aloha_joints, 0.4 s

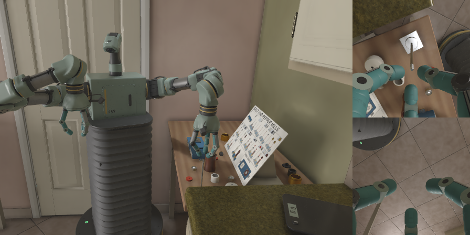R joints 100 48 -66 126 -120 143 -116, 355 -216 234, -1 0 -100, 82 -58 -1, 43, tips 0 -30 146, 26 15 146, -26 15 147. L joints 110 23 -106 63 -106 111 -99, 612 190 193, 0 0 -100, -17 -98 0, 20, tips 0 18 147, 15 -9 147, -16 -9 146. Torso joints 299. Base. Camera 1303 -266 605, -85 41 -33, 42 91 4
[1.923, 0.410, -1.859, 1.100, -1.852, 1.938, -1.727, 0.14, 0.000, 0.018, 0.147, 0.015, -0.009, 0.147, -0.016, -0.009, 0.146, 1.750, 0.833, -1.152, 2.201, -2.102, 2.493, -2.027, 0.30, 0.000, -0.030, 0.146, 0.026, 0.015, 0.146, -0.026, 0.015, 0.147, 0.299, 0.000, 0.000, 0.000]

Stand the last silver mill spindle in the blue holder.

[1.864, 0.428, -1.847, 1.142, -1.865, 1.872, -1.669, 0.14, 0.000, 0.018, 0.147, 0.015, -0.009, 0.147, -0.016, -0.009, 0.146, 1.750, 0.833, -1.153, 2.201, -2.102, 2.494, -2.027, 0.31, 0.000, -0.030, 0.146, 0.026, 0.015, 0.147, -0.026, 0.015, 0.147, 0.299, 0.000, 0.000, 0.000]
